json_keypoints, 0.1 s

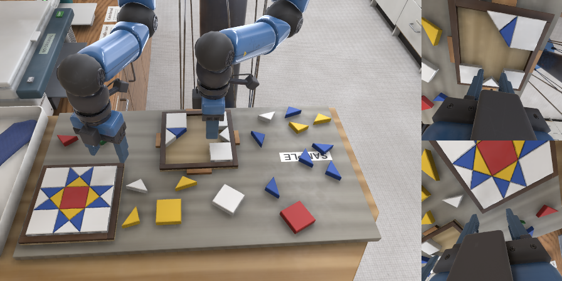R 507 -277 73, 0 -1 -100, -27 -96 1, 63. L 425 -40 70, 0 0 -100, -100 -2 0, 37. Base. Camera 957 -54 669, -63 2 -77, 0 100 2
{"right": {"points": [506.8, -276.6, 193.3, 518.1, -237.5, 73.0, 495.6, -317.3, 73.5]}, "left": {"points": [425.5, -39.8, 190.1, 396.6, -40.4, 70.2, 453.2, -39.4, 70.0]}, "base": [0.0, 0.0, 0.000]}

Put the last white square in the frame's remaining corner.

{"right": {"points": [527.6, -219.0, 191.1, 541.4, -180.2, 71.0, 514.0, -258.5, 71.2]}, "left": {"points": [432.4, 20.3, 189.3, 403.7, 20.9, 69.4, 460.2, 20.5, 69.1]}, "base": [0.2, -0.1, 0.000]}
